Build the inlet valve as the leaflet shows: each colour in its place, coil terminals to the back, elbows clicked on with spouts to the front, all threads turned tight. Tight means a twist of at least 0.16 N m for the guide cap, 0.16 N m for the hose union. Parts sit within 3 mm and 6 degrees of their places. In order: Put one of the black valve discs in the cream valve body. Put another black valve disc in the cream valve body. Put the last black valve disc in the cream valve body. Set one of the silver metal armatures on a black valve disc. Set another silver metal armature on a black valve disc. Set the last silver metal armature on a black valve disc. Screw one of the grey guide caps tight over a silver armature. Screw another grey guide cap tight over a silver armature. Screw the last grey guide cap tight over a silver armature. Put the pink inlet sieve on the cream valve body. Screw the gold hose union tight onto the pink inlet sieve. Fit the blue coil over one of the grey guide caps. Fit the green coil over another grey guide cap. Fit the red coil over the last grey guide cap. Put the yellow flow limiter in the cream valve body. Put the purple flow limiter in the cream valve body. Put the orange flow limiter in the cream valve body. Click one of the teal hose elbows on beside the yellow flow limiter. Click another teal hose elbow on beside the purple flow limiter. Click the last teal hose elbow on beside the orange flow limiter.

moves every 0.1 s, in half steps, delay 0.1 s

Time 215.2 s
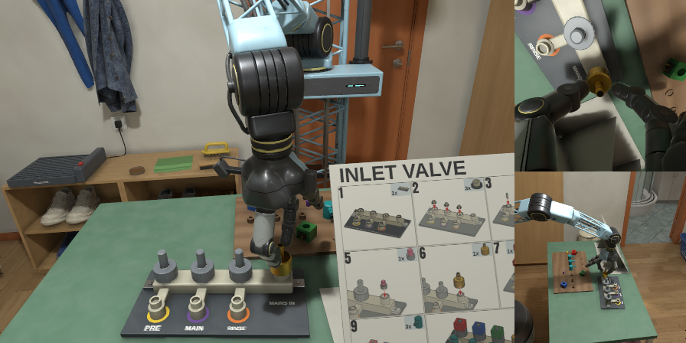C526 R507593369504600507542492590029t500473676i530625657m500525678r470624657e492471467

hold
hold
Rt500501500m500499500
Rt500504500m500496500
hold
Rt500504500m500496500
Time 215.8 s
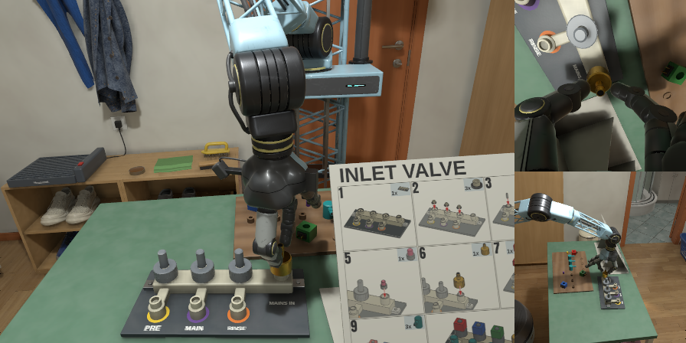C526 R507593369503600507540493591025t500475676i530625657m500523678r470624657e492471467

Rt500504500m500496500
Rt500504500m500496500
Rt500504500m500496500
Rt500504500m500496500
Rt500504500m500496500
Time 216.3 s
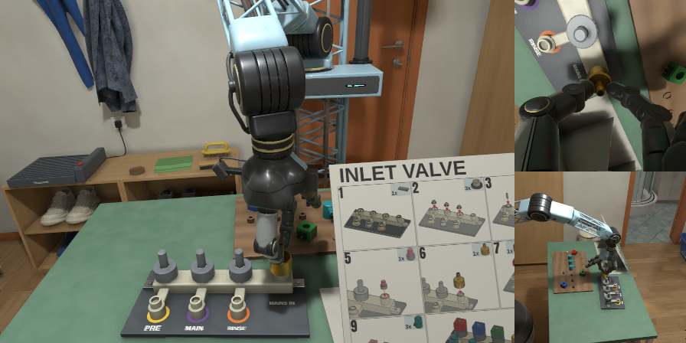C526 R507593369503600507540493591014t500481676i530625657m500518678r470624657e492471467

Rt500501500m500496500
Rm500501500
Rt500505498i500498502m500493497r500499501
Rt500510496i500493506m500485494r500495504
Rt500513494m500480491r500492506
R501500502500506500500i500492506m500482492r500493506
R500500500500532500500t500513495i500492506m500482492r500492506
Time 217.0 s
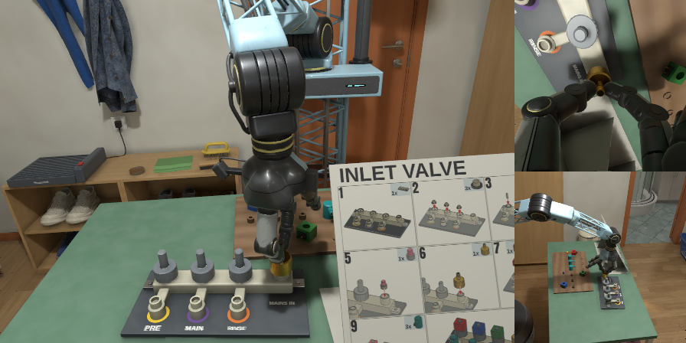C526 R507593369503600507540493591008t500483675i530620661m500514677r470619661e492471467

R498500501500560500500i500492506r500492506
R498500501500580500500i500492505r500492506
R500500503500590500500i500492505r500492505
R500500503500594500500t500512495i500492505r500493504
R498500501500594500500i500492505r500497502
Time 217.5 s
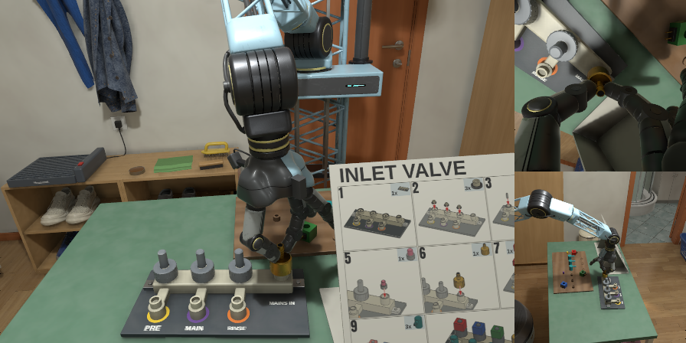C526 R507593369506600504583493555008t500483675i530608670m500514677r470609670e495467467

R498500501502594499500i500492504r500496502
R500500503502594499500
R500500503500594500500
R500500503500594500500i500496501r500497501
R501500502500594500500r500496502
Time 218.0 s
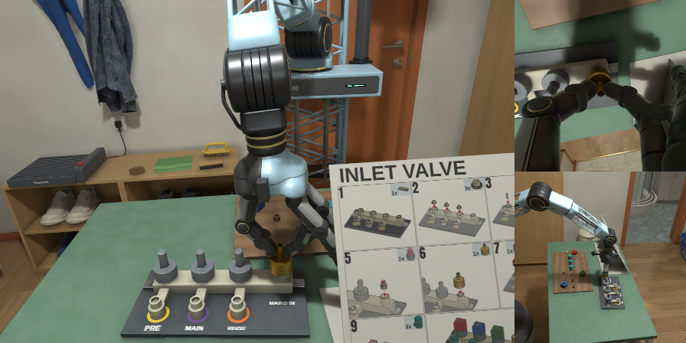C526 R507594369507600498595493469008t500483675i530598675m500514677r470601674e504460467

R500500500503594500500
R501502502503594500500r500496502
R501502502500594500500
R501502502500594500500
R500502500501592502500
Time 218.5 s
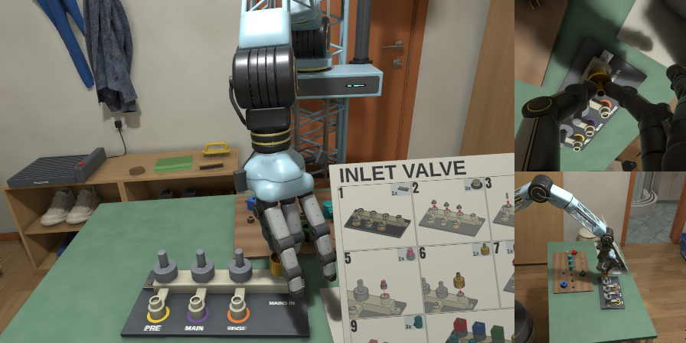C526 R507594369503600494535493407008t500484675i530594676m500514677r470596676e517455466

R500502500501582502500
R500502500500562500500
R498502501500532500500
hold
hold
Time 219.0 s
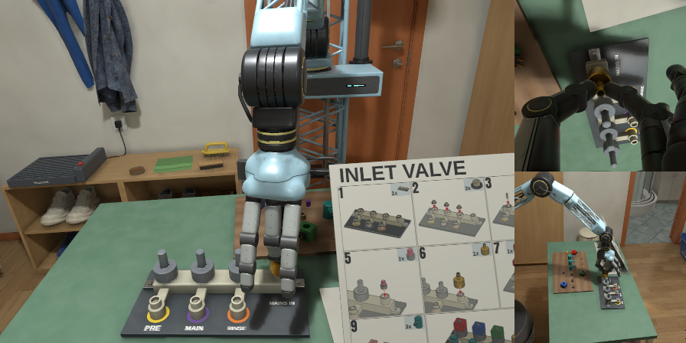C526 R507594369499600493472493404008t500484675i530594676m500514677r470596676e528454464

Rt500510496m500484493r500499500
Rt500504499m500493498
Rt500499500m500500501r500501500
Rm500501500r500501500
R500502500t500499500
Rt500499500m500501499
Rt500498500i500502499m500502500r500502499
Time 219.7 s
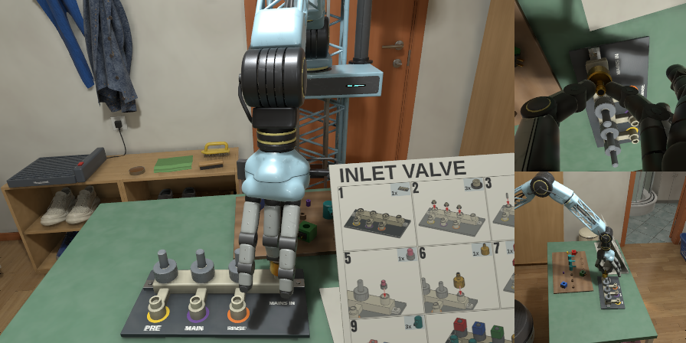C526 R507594369499600494472493404011t500482675i530594676m500516678r470596676e528454464

Rt500493500i500509496m500507500r500508496
Rt500492500i500519490m500508500r500516491
Ri500518490r500520487
Ri500516489r500518487
Ri500513490r500512491
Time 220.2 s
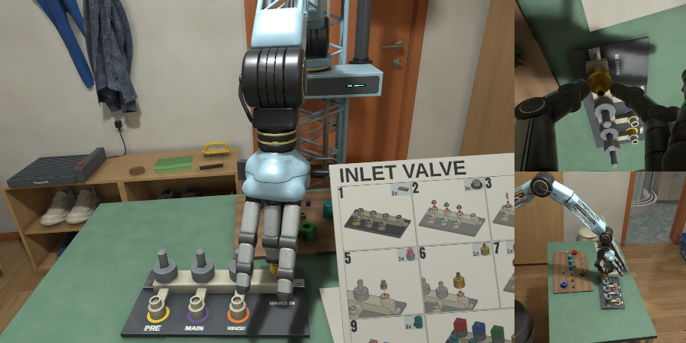C526 R507594369499600494473493404027t500474675i530612667m500524678r470613666e528454463

R500500500500498500500i500510492r500508493
R501498504507476499500
R499498508513448497500i500503498
R498498507510424500500
R497498502504408499500r500503497
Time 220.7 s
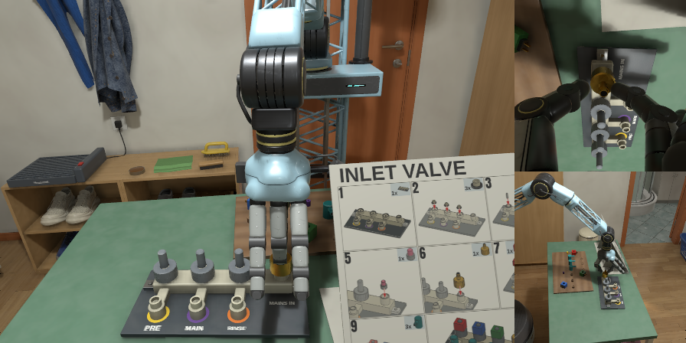C526 R507594370500600499499499400028t500473675i530625657m500525678r470619662e525456463

R501498502500402500500r500503497
R500500500500404500500r500503497
R500500500500406500500r500503497
R500500497499410498500r500504497
R499500498498410497500
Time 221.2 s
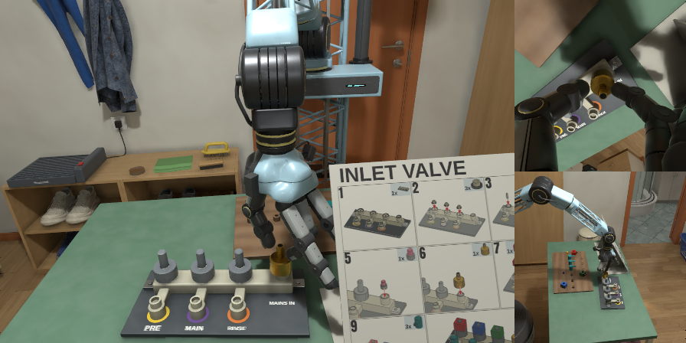C526 R507593370500600500578500437028t500473675i530624657m500525678r470616664e514457465

R498500497496410495500
R499500496498410494500r500505496
R501500494499410493500r500505496
R501502494501410494500r500504496
R498500494501410494500
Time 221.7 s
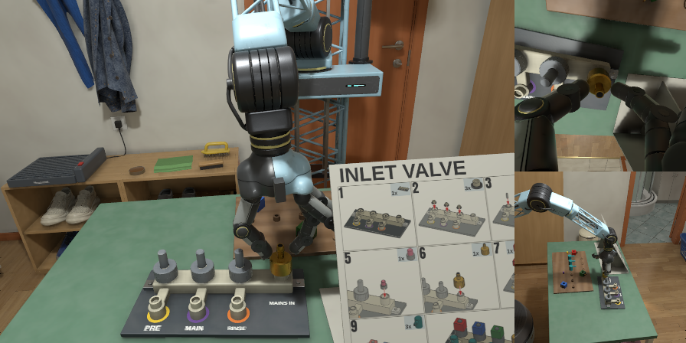C526 R507594369505600501598495518028t500473675i530624657m500525678r470623659e502462467

R500500497500410497500r500503497
R502500499499408498500
R503500500500414500500
R500500500500426500500e479522499
R500500500500454500500
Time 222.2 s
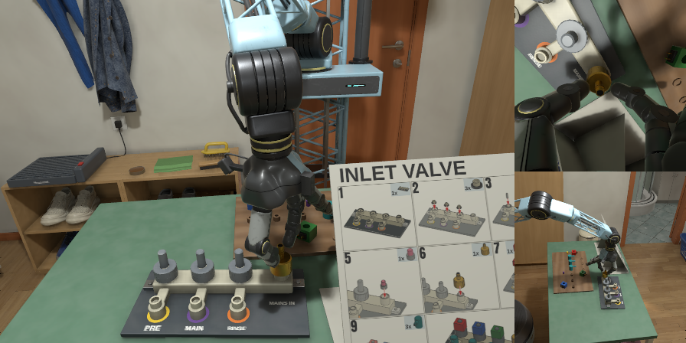C526 R508593369504600506553493585028t500473675i530624657m500525678r470622659e494469467

hold
R502498499500498500500
hold
hold
Rr500502498
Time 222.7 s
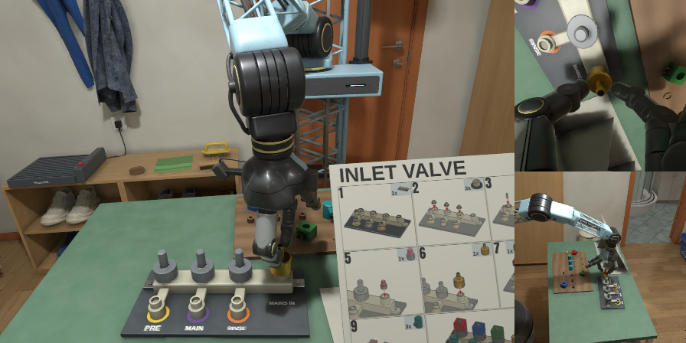C526 R507594369503600507540492591028t500473675i530624657m500525678r470623659e492471466

Rt500504500m500497500
Rm500496500
hold
Rt500504500m500496500
Rt500504501m500496501
hold
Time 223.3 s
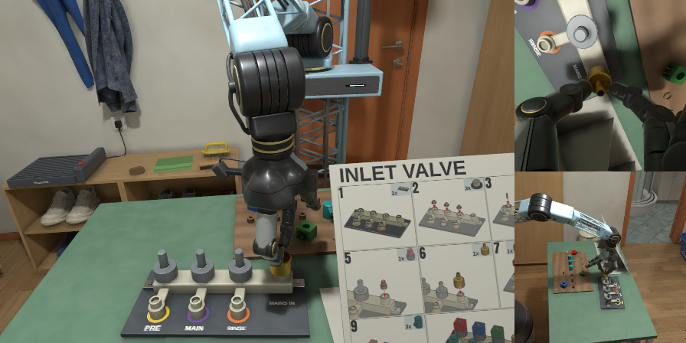C526 R507594369503600507540493591021t500477675i530624657m500521678r470622660e492471466

Rt500504500m500496500
Rt500505500m500494500
Rt500506500m500494500
Rt500501500m500498500
Rt500504498m500493497r500502498
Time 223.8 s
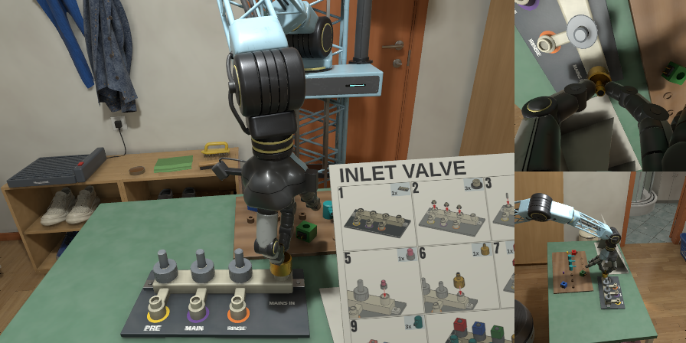C526 R507593369503600507540493591010t500483677i530624657m500515679r470622660e492471466

Rt500509496i500496504m500486493r500499501
Rt500514494i500492507m500479490r500495504
R500500500500502500500t500513494i500491507m500480491r500492506
R498500501500524500500t500514494i500492506m500480491r500491506
R498500501500552500500i500492506r500492506
R500500503500574500500t500513495i500492505r500492505
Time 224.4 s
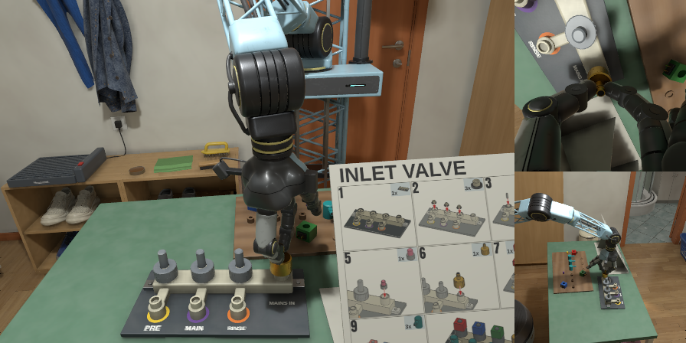C526 R507594369504600506547493588007t500484675i530615665m500514678r470613666e492471467

R500500503500588500500i500492505r500492505
R498500501502594499500i500493504r500496503
R498500501502596499500i500493504r500495503
R500500503502596499500i500493504r500497502
R500500503500594500500i500494503r500501499
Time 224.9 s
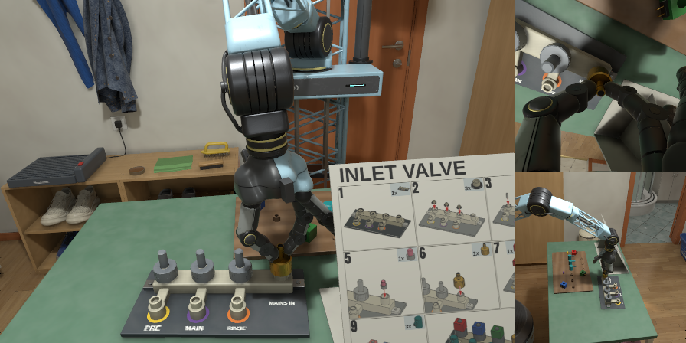C526 R507594369507600502596492527007t500484675i530604672m500514678r470605672e498465467

R500500503500594500500i500496502r500501499
R500500503502594499500
R501500502502594499500i500497501r500497501
R501500502500594500500r500496502
R501502502500594500500
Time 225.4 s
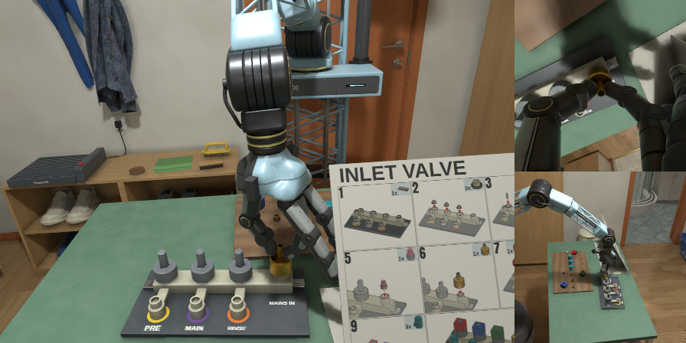C526 R507594369506600496581493442007t500484676i530598675m500514678r470603673e508458467

R501502502502594499500i500498501r500496502
R500502500502594499500
R500502500500592500500
R500502500501584502500r500498501
R500502500501570502500
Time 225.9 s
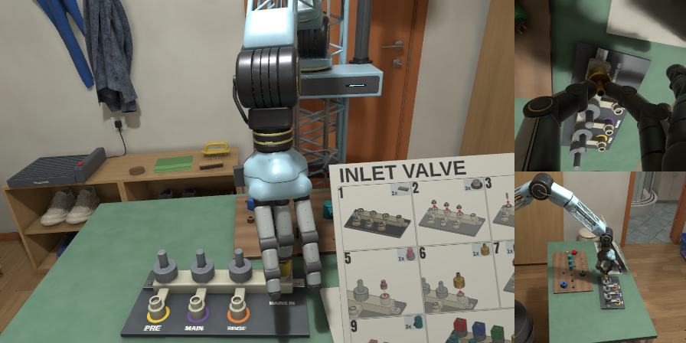C526 R507594369501600493506493400007t500484676i530594677m500514678r470598675e522454465

R500502500500540500500
R498502501498514501500
hold
hold
Rt500510496m500484493r500499500
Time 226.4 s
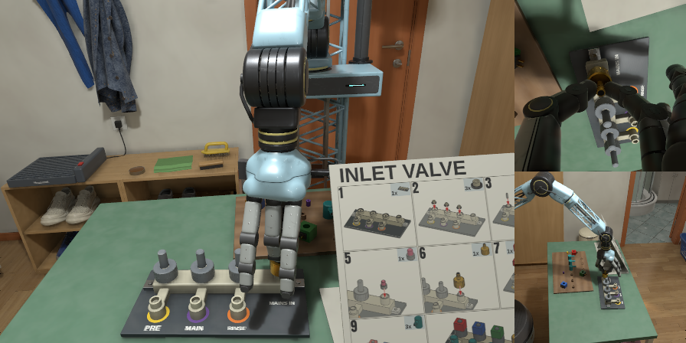C526 R507594369498600493472493404007t500484676i530594677m500514678r470597676e529454463

Rt500503499m500495498
Rt500499500m500501500r500501500
Rr500501500
Rt500499500
R500500500t500499500m500501500
Rt500497500m500503500
Rt500493500i500510495m500507500r500509495
Rt500491500i500517491m500508500r500516491
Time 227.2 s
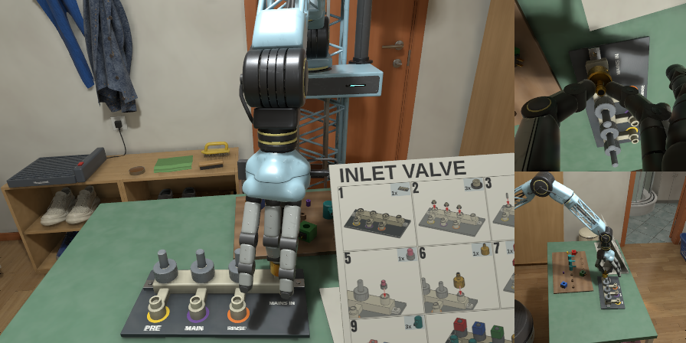C526 R507594369498600493472493404013t500481676i530594677m500517678r470597676e529454463

Rt500493500i500521487r500520487
Ri500516489r500517487
Ri500514489r500510492
R500500500502494499500i500510493r500508493
R501498504509470498500r500505496
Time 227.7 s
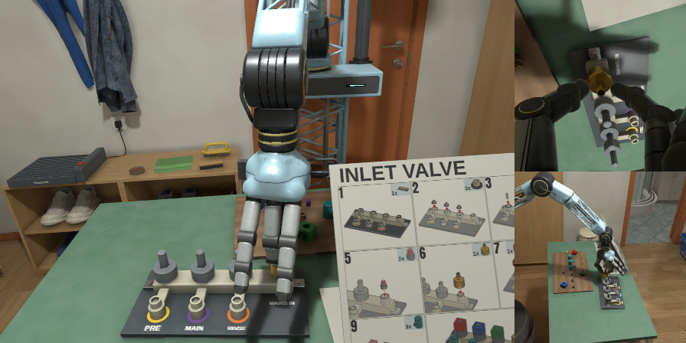C526 R507594369498600493473493404029t500473676i530618662m500525678r470619661e529454463

R499498508513442497500i500503498
R499498506510420500500
R498500501503408500500
R500498500500404500500
R500500500500404500500
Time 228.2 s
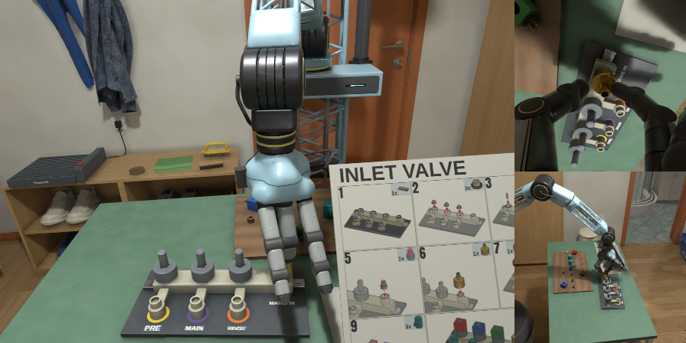C526 R507594370500600500529500404029t500473676i530625657m500525678r470624657e521456463

R500500500499406498500
R499500498498408497500
R498500497498410497500i500500499
R499500496499412496500
R499500496498412494500i500501499
